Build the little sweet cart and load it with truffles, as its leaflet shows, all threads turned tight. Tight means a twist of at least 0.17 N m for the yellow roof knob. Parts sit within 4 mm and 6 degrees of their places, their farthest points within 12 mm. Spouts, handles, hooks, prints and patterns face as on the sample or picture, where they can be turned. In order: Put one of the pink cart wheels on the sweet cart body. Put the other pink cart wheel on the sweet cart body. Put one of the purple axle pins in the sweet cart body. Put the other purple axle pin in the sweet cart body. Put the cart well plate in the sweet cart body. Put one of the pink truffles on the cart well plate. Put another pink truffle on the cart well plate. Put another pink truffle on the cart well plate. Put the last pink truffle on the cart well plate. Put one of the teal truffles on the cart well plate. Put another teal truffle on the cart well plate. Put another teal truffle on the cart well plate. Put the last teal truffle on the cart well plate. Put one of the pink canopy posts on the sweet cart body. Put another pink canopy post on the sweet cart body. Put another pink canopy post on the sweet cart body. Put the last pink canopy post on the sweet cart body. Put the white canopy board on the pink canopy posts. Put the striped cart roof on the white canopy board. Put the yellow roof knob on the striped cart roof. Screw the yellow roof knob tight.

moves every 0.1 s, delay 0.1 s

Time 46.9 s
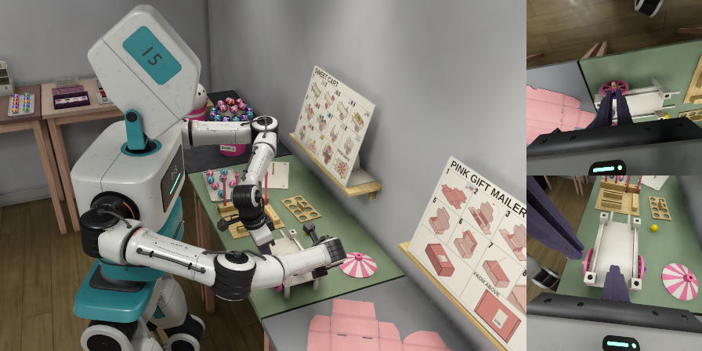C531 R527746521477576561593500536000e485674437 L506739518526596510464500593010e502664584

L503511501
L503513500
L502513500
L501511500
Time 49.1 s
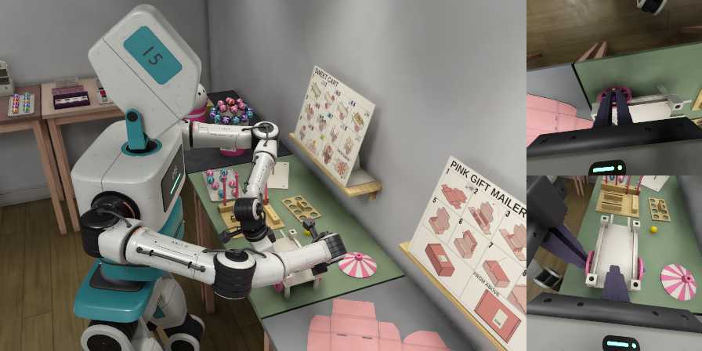C531 R527742521477577560593500536000e485671436 L508750518526596510464500593010e502669584

R508488469491500496500
R511497457488500495500
R512502451487500495500 L500498500
R514505450486500495500e495483492 L500491500
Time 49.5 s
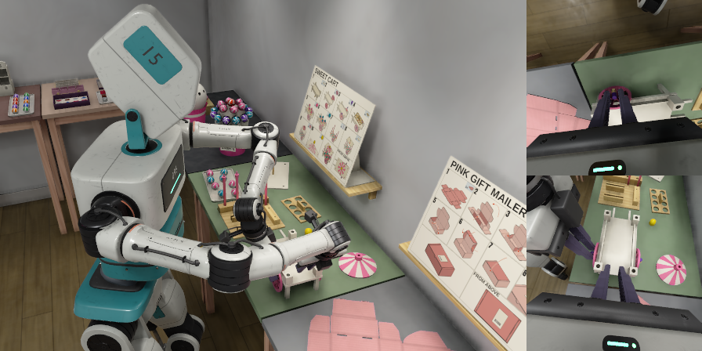C531 R530735509481585550593499536020e483663432 L508750518526596509464501593020e502669584

R514505449486500495500 L500482500
R514504449486500495500 L500473504500494501500
R513505449486500495500 L501468509499487502540
R513504450486500495500 L503473514498483502540
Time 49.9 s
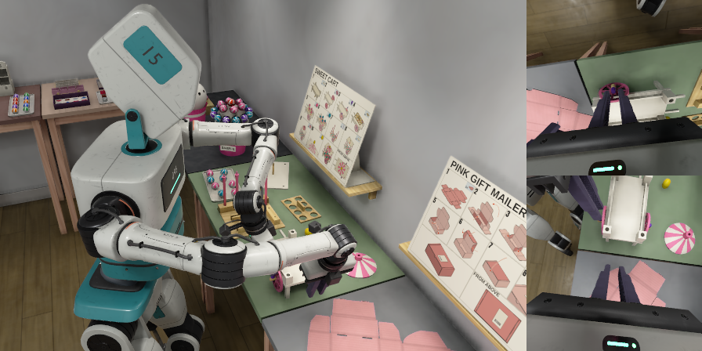C531 R536737486488594531593500536020e481657428 L508742519525596510461501592020e502665585

R513503450486500495500 L504482518497482502540
R513504451486500495500 L504490520497482502540
R512503455487500495500e497490498 L505495521497482502540
R509502465490500496500e498492499 L505498521497482501529
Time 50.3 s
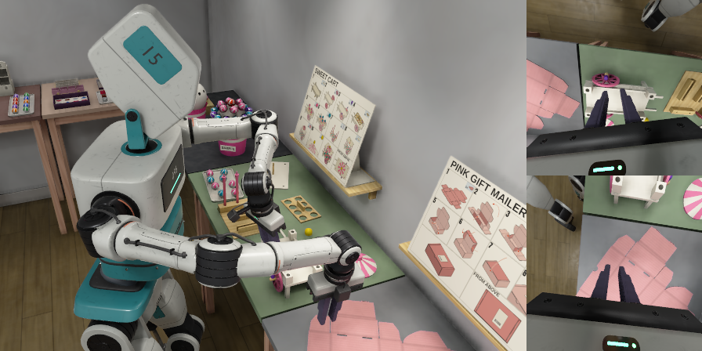C531 R542739464496599511593500536020e479654425 L509733526519597512438503578039e501662593

R507501477493500497500 L505500522496482501500e495500522
R503501489 L505501522496483501500e494500523
R501500497 L505501522497483502500e493501524
L506501521497482502500
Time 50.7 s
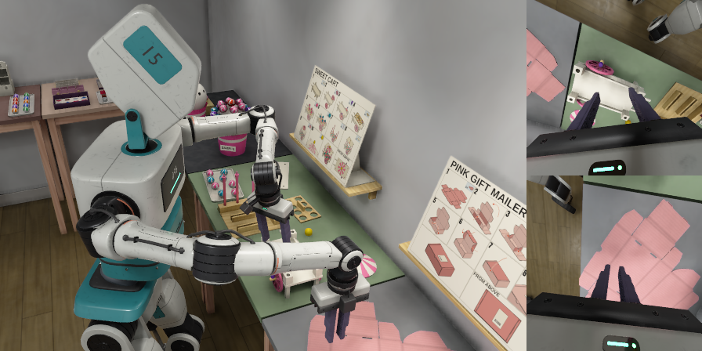C531 R545739453500600500593500536020e478651424 L512733536515598511419506558068e499662603

L506500521497482501500
L505500521497482500500
L505500521496482500500
L506500521496482501500
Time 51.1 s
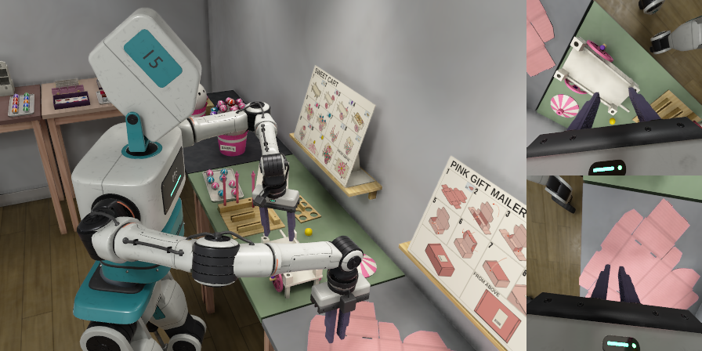C531 R545739452500600500593500536020e478652424 L514733545510599509406506533068e495664613

L506500521497482501500
L506500521497482500500
L506501522497483499500
L506501522497483499500
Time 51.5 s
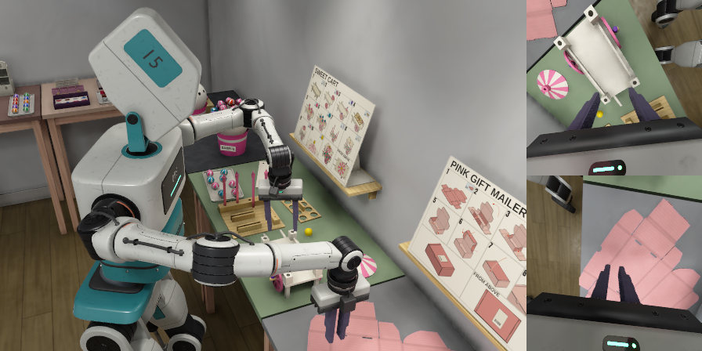C531 R545739452500600500593500536020e478652424 L517733554507600506400507505068e490665623

L506500520497483500500e487498519
L504500512498490500500
hold
L500501500500500500500
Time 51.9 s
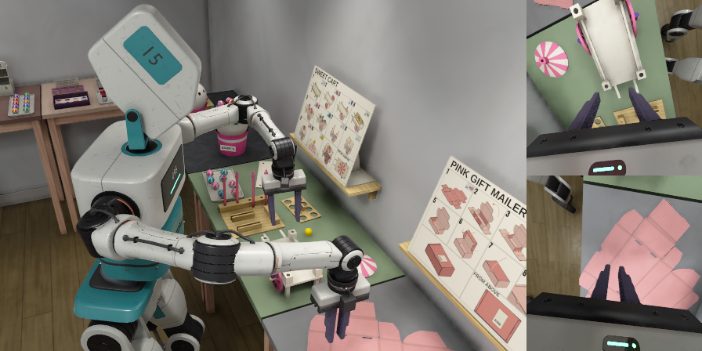C531 R545739453500600500593500536020e478651424 L519733562507600502402507483068e485665630

hold
L500499502500499500500
L503499510499492500500
L506500518497485499500
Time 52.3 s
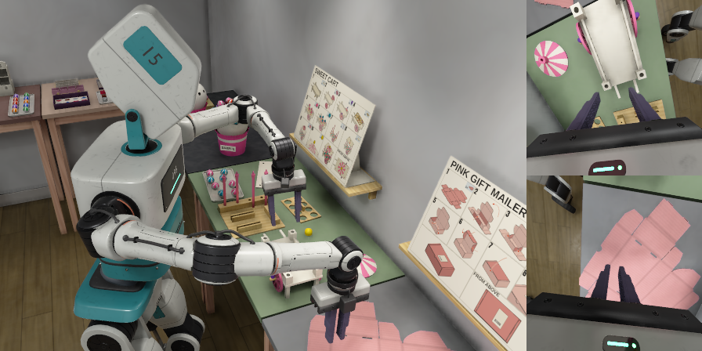C531 R545739452500600500593500536020e478652424 L519733563507600502402507482068e485665630

L506501521496482499500
L506500522497482499500
L507500522497482498500
L507500522497482498500
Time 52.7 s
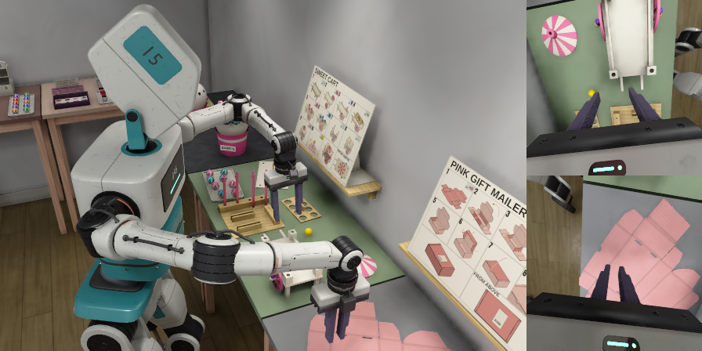C531 R545739453500600500593500536020e478652424 L522733572508600500410507457068e479666637

L507500522497482498500
L507500522498483498500
L507500522498483498500
L507500522497482498500
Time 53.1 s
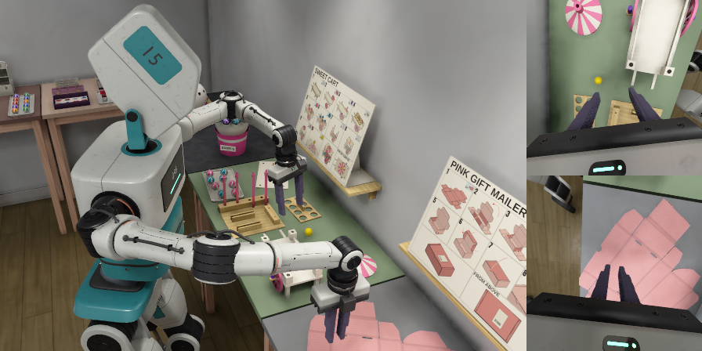C531 R545739452500600500593500536020e478652424 L525733581512599498425507434068e472667643

L507500522497482497500
L508500522498482497500
L507499522498482497500
L507500522498482497500
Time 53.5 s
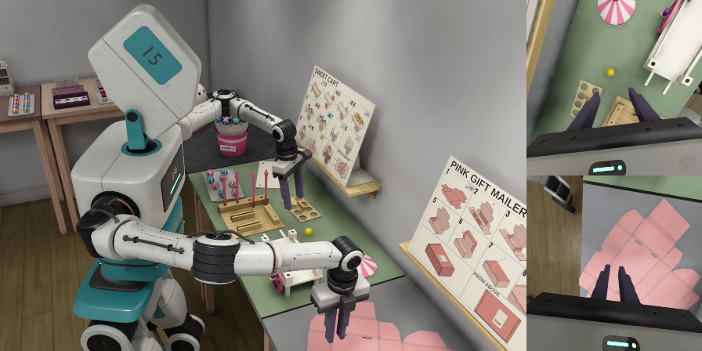C531 R545739452500600500593500536020e478652424 L528733591516599497447506416068e466667648

L507500522498483497500
L507500522498482497500
L507500522499482497500
L507500522499482496500
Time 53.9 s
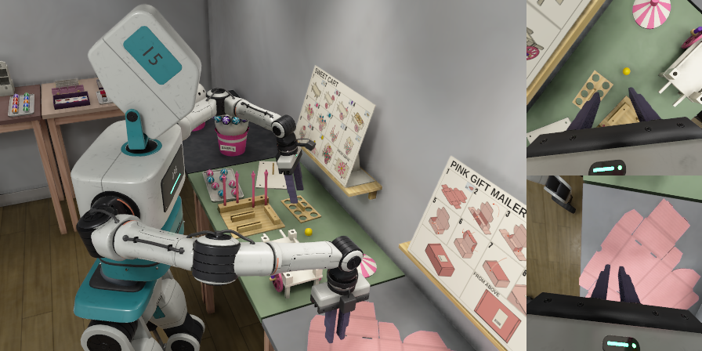C531 R545739452500600500593500536020e478652424 L531733601521598499472505404068e460667651

L507501522499483496500
L507503522499483496500e493497504
L507505521499482496500
L507507521498482496500
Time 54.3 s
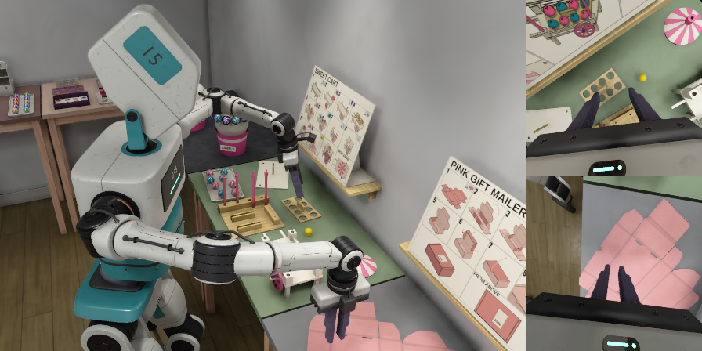C531 R545739452500600500593500536020e478652424 L534734611526596504499504400068e456667653

L505513520499482497500
L505518519499482497500
L505526516500483496500
L504532513500485496500
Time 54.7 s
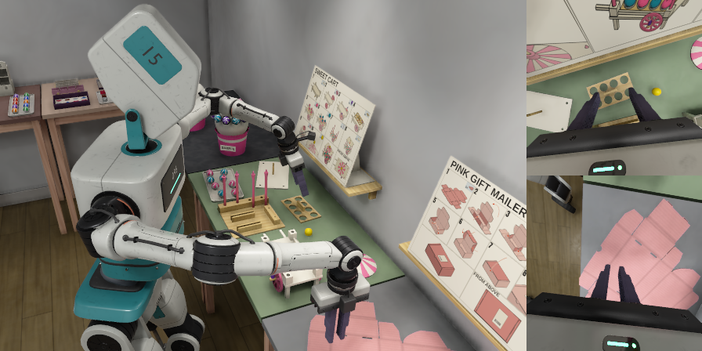C531 R545739452500600500593500536020e478652424 L537739620529595510528501404068e454668654

L502530507500490498500
L500523503500494499500
L500513500
hold
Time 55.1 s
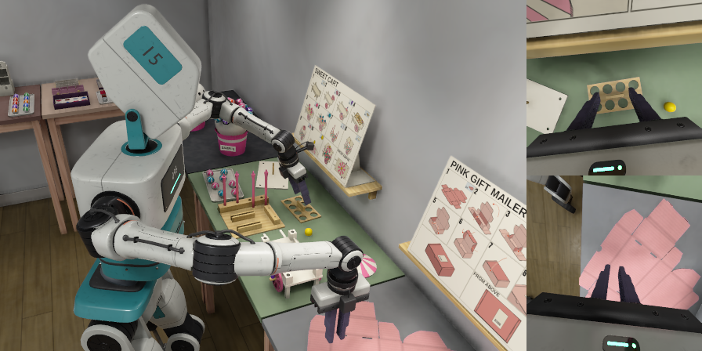C531 R545739452500600500593500536020e478652424 L538751624530594515544500410068e456671653

hold
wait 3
L500499500
hold
hold
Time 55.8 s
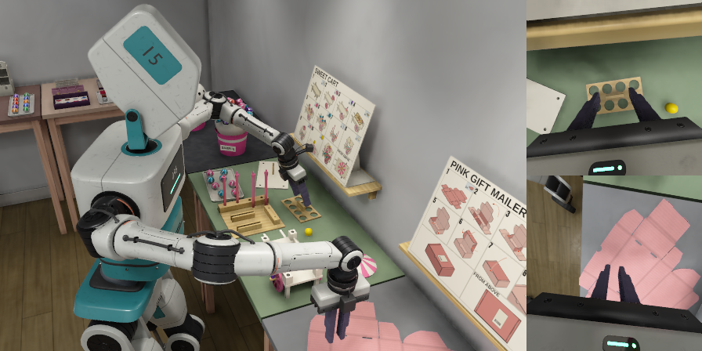C531 R545739452500600500593500536020e478652424 L538752624531594515544500410068e456671653

hold
L500508500
L499515501
L499517501
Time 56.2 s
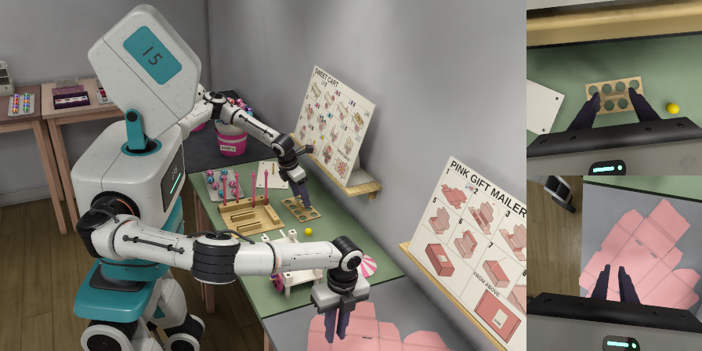C531 R545739452500600500593500536020e478652424 L538755624531594515544500410068e456672653

L500515500
L500509500
hold
hold
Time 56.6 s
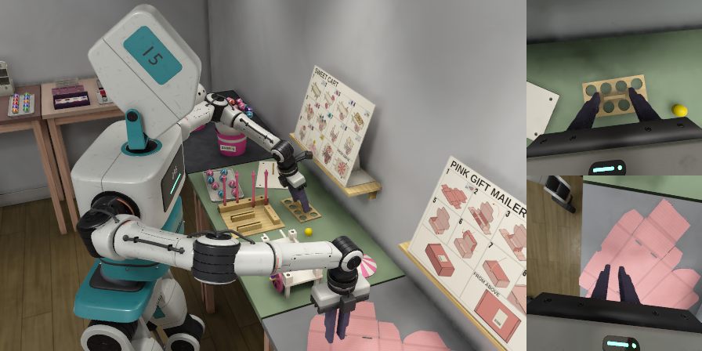C531 R545739452500600500593500536020e478652424 L538760624531594515544500410068e457673652

L500499500500500500494
hold
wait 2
L500500499500500500494
hold
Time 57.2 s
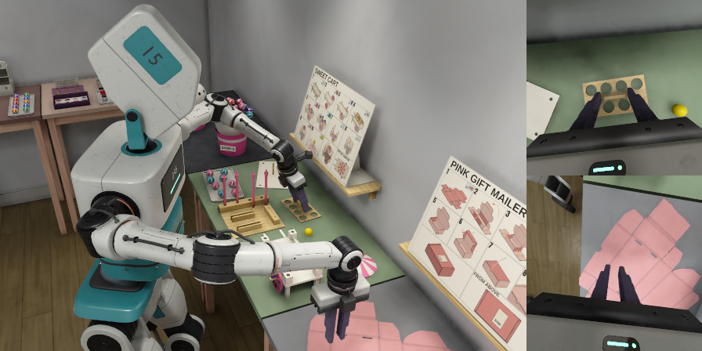C531 R545739452500600500593500536020e478652424 L538760624531594515544500410062e457673652

L500500500500500500494
hold
L500500500500500500494
hold
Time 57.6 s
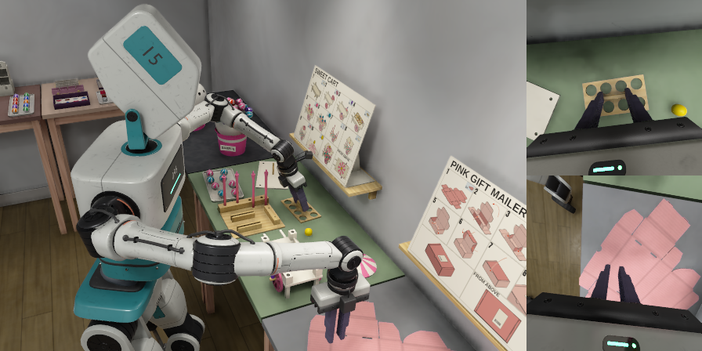C531 R545739452500600500593500536020e478652424 L538760624531594515544500410050e457673652

L500501500500500500494
hold
L500499500500500500494
L500494500
L500485500
L500471497
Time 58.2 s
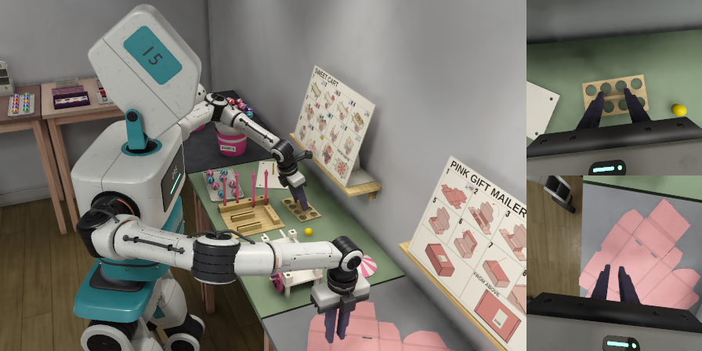C531 R545739452500600500593500536020e478652424 L538759624531594515544500410047e457673652

L499461493
L497459482e503488500
L495464470500501500500
L494476459501502500500
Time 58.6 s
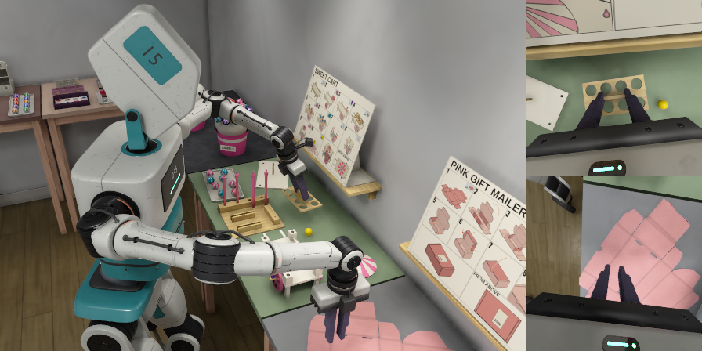C531 R545739453500600500593500536020e478652424 L537743620531594515544499410047e456669653

L492488452
L492493450500501501500
L492495450499502501500
L492496449
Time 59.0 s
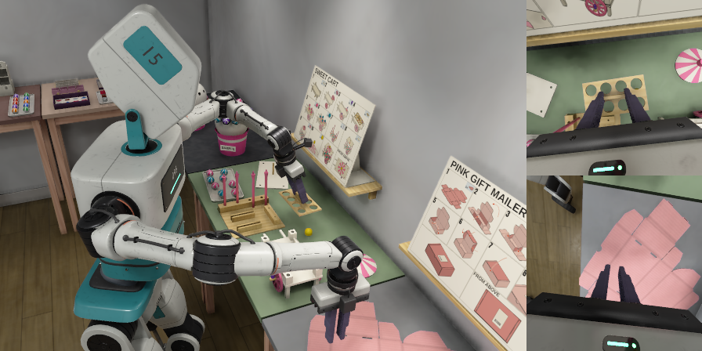C531 R545739452500600500593500536020e478652424 L534736600531594515542501409047e466669648

L491496449500501500500e531500476
L491496449500502500500e531497473
L491496449e531497469
L492495449
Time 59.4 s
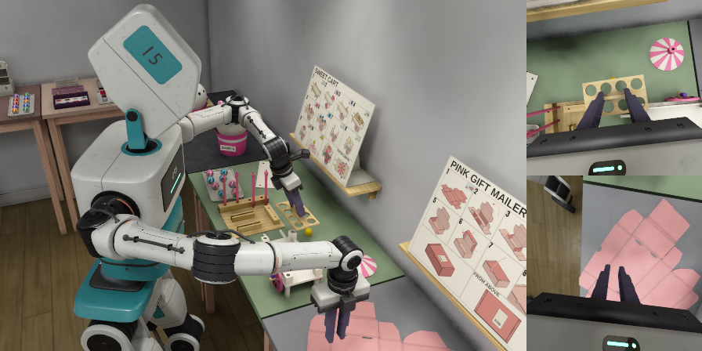C531 R545739452500600500593500536020e478651424 L530734577531594514540500408047e480669637

L492495450500502500500
L492495450
L491496450499502500500
L492497451
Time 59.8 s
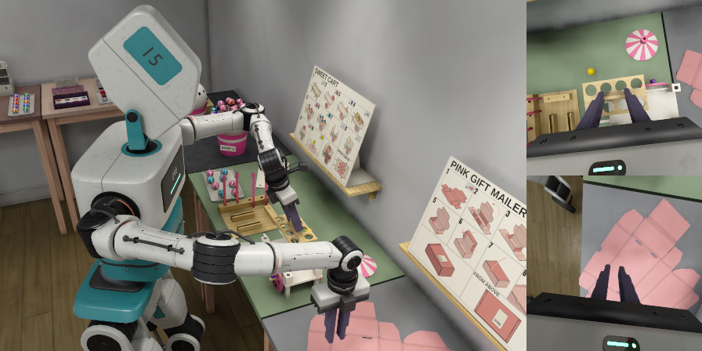C531 R545739452500600500593500536020e478652424 L526732554532594514538501407047e492669619

L493499455e516497458
L495507471500501500500e509501472
L498514488e502508491
L500511498e500505499
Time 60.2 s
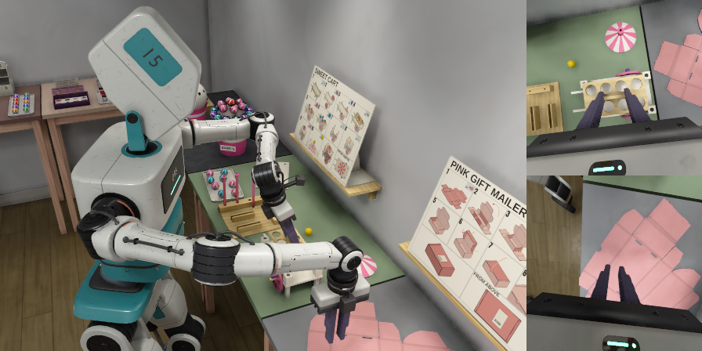C531 R545739452500600500593500536020e478652424 L523732536532594513536501407047e499669602

hold
L500500500
hold
hold
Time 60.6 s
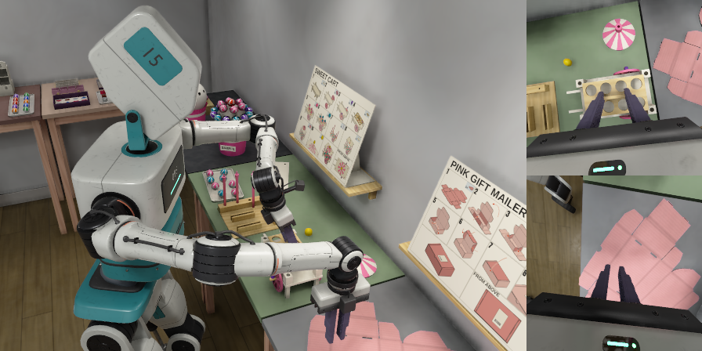C531 R545739452500600500593500536020e478652424 L523735535532594512536500407047e499670602

hold
L500501500
hold
hold
hold
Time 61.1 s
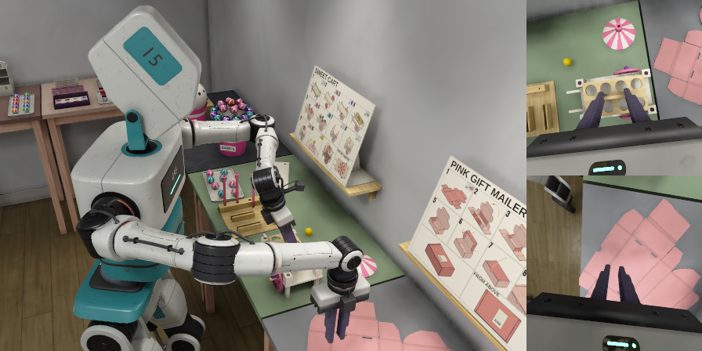C531 R545739452500600500593500536020e478652424 L523735535532594512536500407047e499670602

L500502500
L500505501
L501510501500500499500
L501513500
L500514500
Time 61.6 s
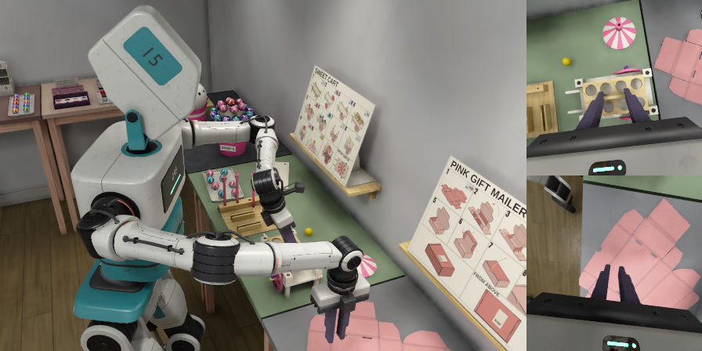C531 R545739452500600500593500536020e478652424 L523738536532594513536500407047e499672602

L500513500
L499511500
L500508500
L500505500
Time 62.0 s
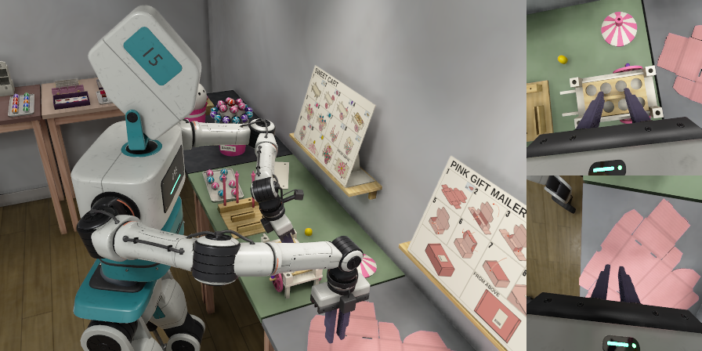C531 R545739452500600500593500536020e478652424 L523743536533594513536500407047e499675602

hold
hold
L500502500500500500514
hold
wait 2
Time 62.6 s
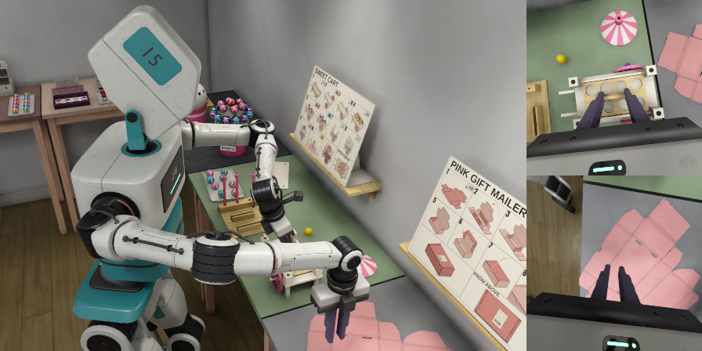C531 R545739452500600500593500536020e478652424 L523744536533594512536500407047e499675602

hold
hold
L500494500
L500484500
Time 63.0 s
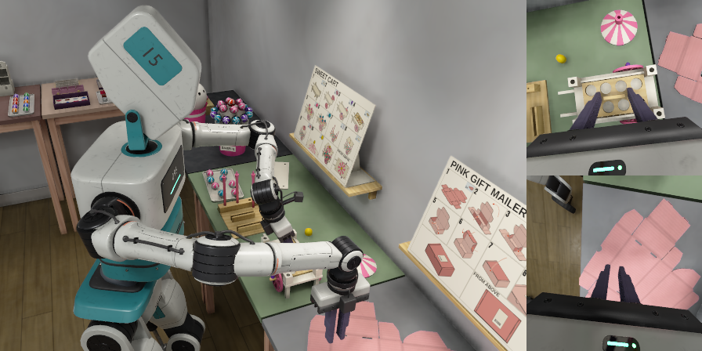C531 R545739452500600500593500536020e478652424 L523745536533594512536500407061e499676602

L499471502500500501500
L499459504
L497455512499500502494e498475513
L495457523499501503500
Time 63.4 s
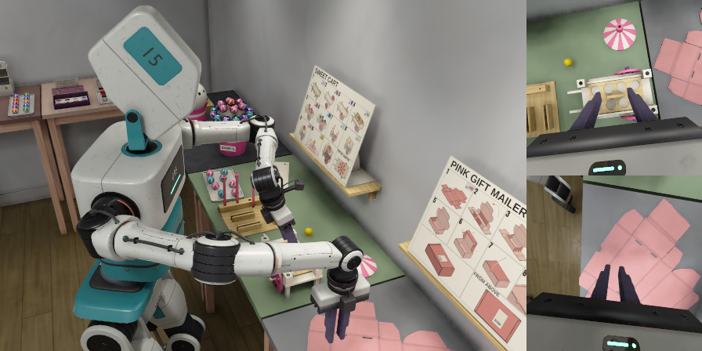C531 R545739452500600500593500536020e478652424 L523732537532594512536500407061e499670603

L493465534499501503500
L490478543499500504500
L488490549499500504494
L487497552499501504500
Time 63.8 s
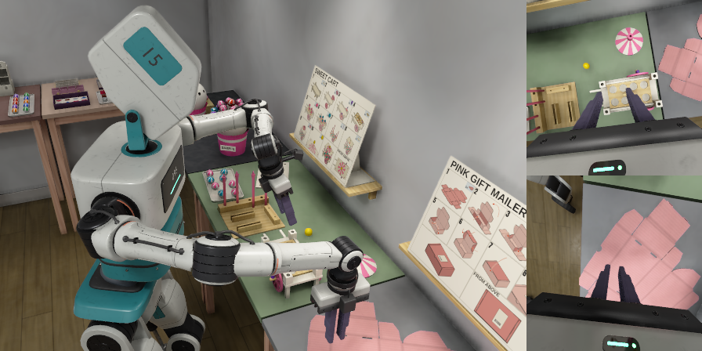C531 R545739452500600500593500536020e478652424 L520717551528596510535499406055e493663618

L486500552500501504494
L485501551500501504500e460498542
L483501550499501505495
L481500549499500505500
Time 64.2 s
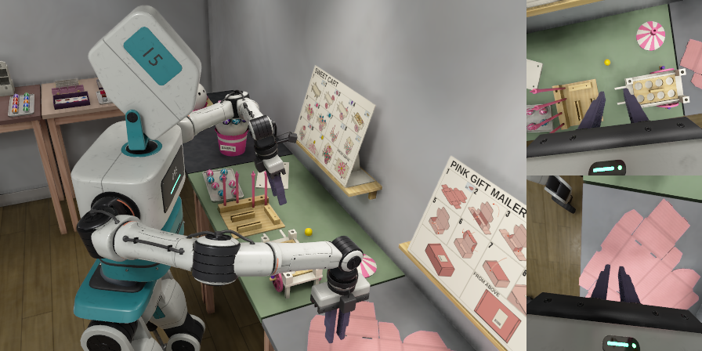C531 R545739452500600500593500536020e478652424 L514716574523597508533500406043e477663639

L479500549499500504500
L478500549499501504500
L476501548500501504500
L475500547500500504500
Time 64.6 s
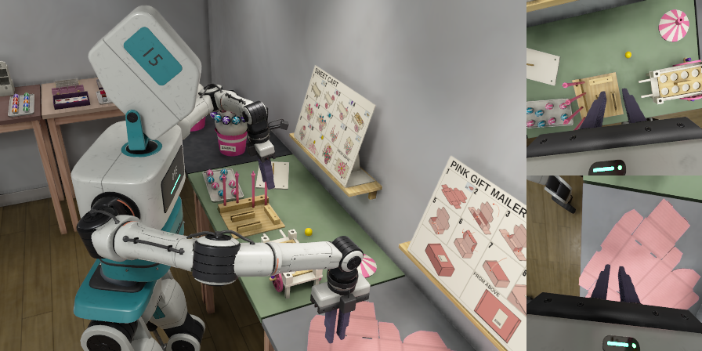C531 R545739452500600500593500536020e478652424 L505716596517599505532499405038e453665654

L474500546499500504500
L472501546499501504500
L471503546500501504500
L471506545500501504500
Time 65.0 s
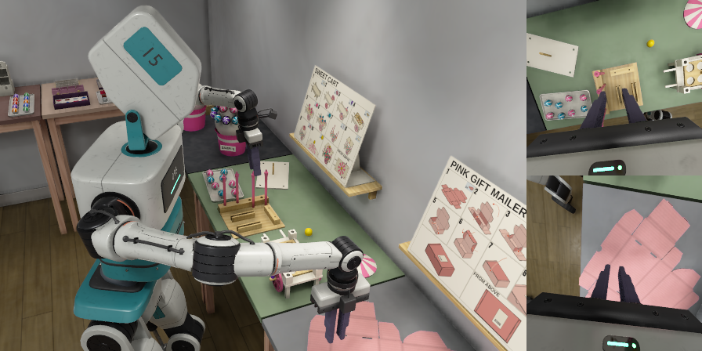C531 R545739452500600500593500536020e478652424 L493717616511599503531499405038e427665660

L472513542499501505500
Re500499500 L474522539499500505500e462501493
L478531534500500504500e469502494
L482540527500501503500
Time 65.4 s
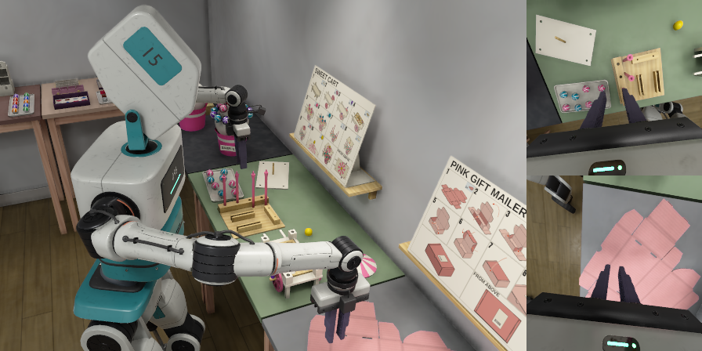C531 R545739452500600500593500536020e478652424 L480723635505600501530499405038e406665658

L487546519500501503500
L492548512
L496542506
L498531502500500500500e505503502
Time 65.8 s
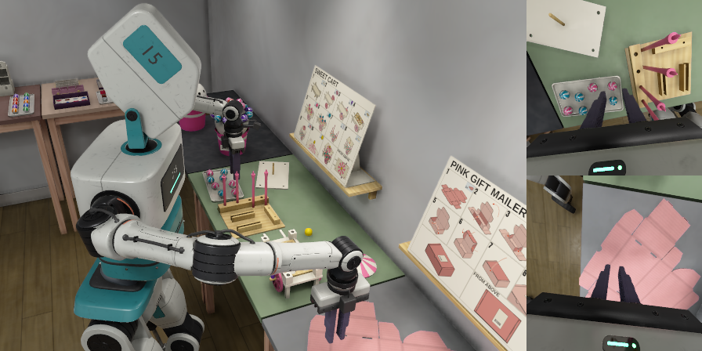C531 R545739452500600500593500536020e478651424 L474742644500600500529500404038e401663656

L500518500
L501507500
hold
hold
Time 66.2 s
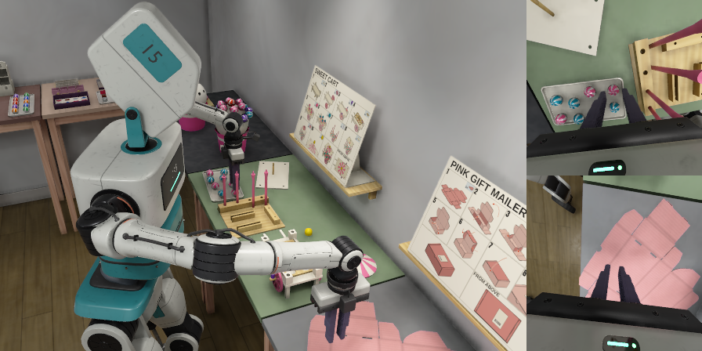C531 R545739453500600500593500536020e478651424 L474752645500600500529500404038e402664657

hold
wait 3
L500499500
hold
hold
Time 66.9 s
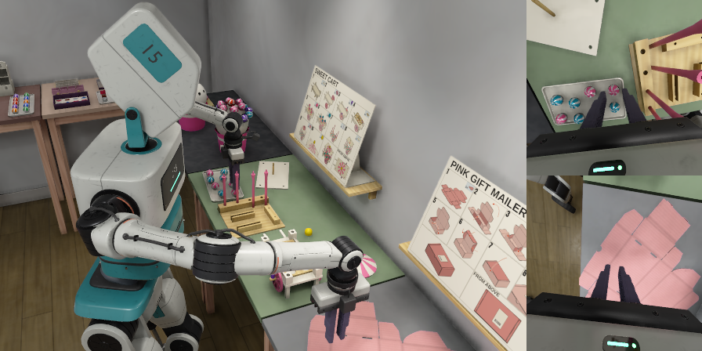C531 R545739452500600500593500536020e478651424 L474751645500600500529500404038e402664657

hold
L501509501
L501517502
L501519501
L501516500
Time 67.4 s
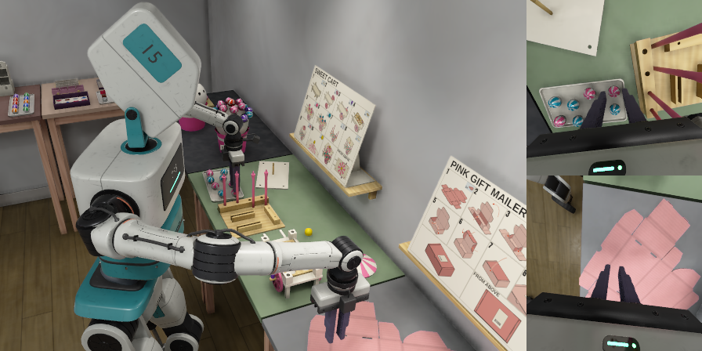C531 R545739452500600500593500536020e478651424 L474755645500600500529500404038e404664657

L500509500
hold
hold
L500500500500500500497
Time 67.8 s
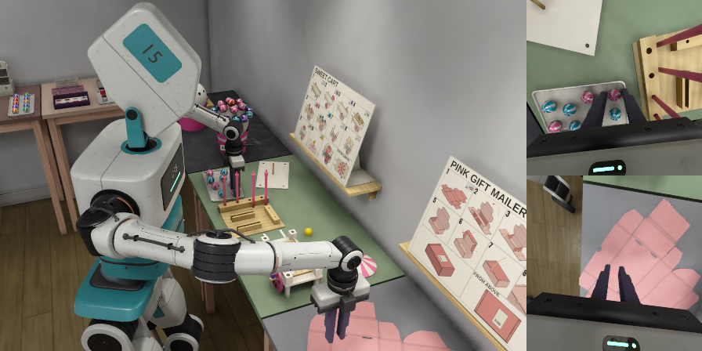C531 R545739452500600500593500536020e478651424 L474759645500600500529500404038e406663658

L500500500500500500496
hold
L500500500500500500497
hold
L500500500500500500497
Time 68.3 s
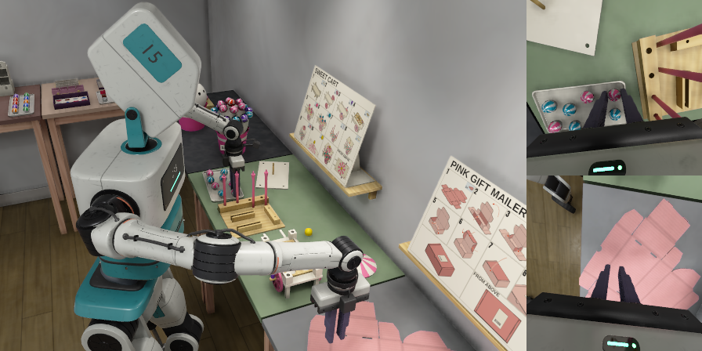C531 R545739452500600500593500536020e478651424 L474760645500600500529500404031e406663658

hold
hold
L500498500
L500492500
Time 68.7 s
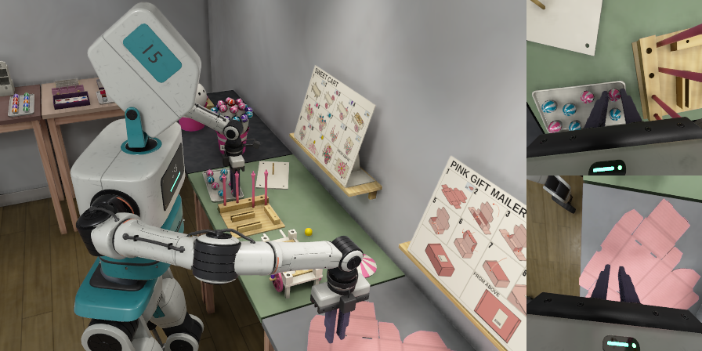C531 R545739452500600500593500536020e478651424 L474759645500600500529500404029e406663658

L500483500500500500496
L501469499e491502497
L501457497e490504498
L503451494e494503499
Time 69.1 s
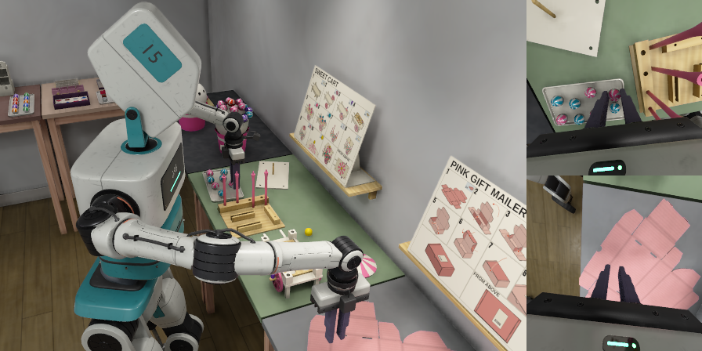C531 R545739452500600500593500536020e478651424 L475749645501600500529500404028e403664657

L505450490
L507451485500499501496
L510454478500499501509
L515460471
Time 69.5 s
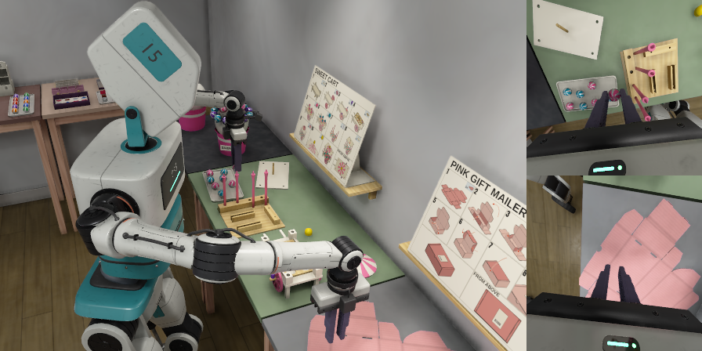C531 R545739452500600500593500536020e478651424 L477727640501600500530500405028e403664657

L518467464e540502508
L521476458
L523484455500499500509
L523492453499499500509
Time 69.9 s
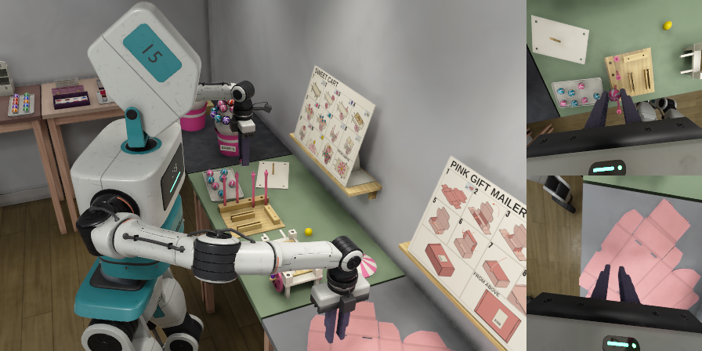C531 R545739452500600500593500536020e478651424 L485714623500600501530501405029e419664660

L523498452499499500509
L524500452499499500509
L524500452499499500509
L524500452499499500509
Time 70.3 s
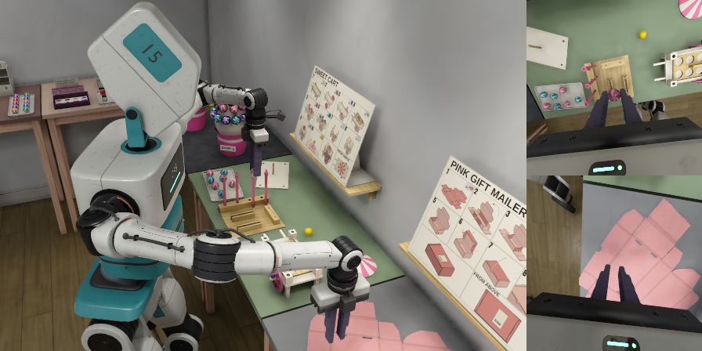C531 R545739452500600500593500536020e478651424 L496712602499600500532501405029e444663657

L524500452500499499509
L524501453500499499509e548494472
L523501453499499499509
L523499452499499499509
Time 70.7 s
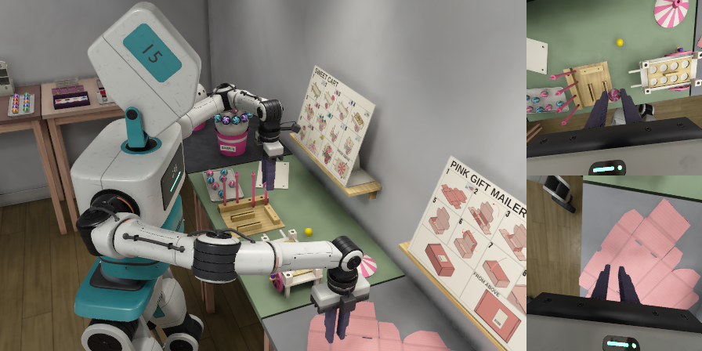C531 R545739452500600500593500536020e478651424 L506713581499600501533501406029e468661646

L523500452499500500509
L524500452499500500509
L524501453500499499509
L524502453500499499509
